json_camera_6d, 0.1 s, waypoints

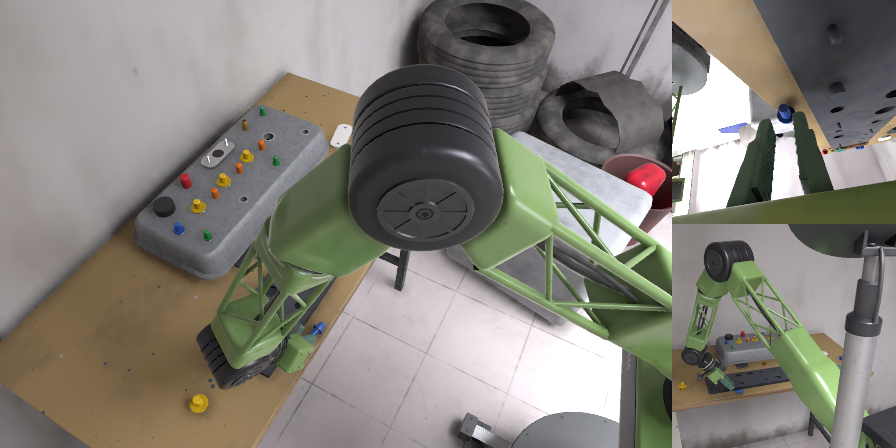R -55 214 986, 40 11 91, -77 -49 40, 20. Camera 933, 0 -63 -77
{"arm": {"position": [-0.055, 0.214, 0.986], "rotation": [-0.492, 0.863, 0.117, -0.771, -0.494, 0.401], "gripper": 0.020}}

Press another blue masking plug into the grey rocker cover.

{"arm": {"position": [-0.045, 0.219, 1.014], "rotation": [-0.492, 0.863, 0.114, -0.771, -0.493, 0.404], "gripper": 0.020}}
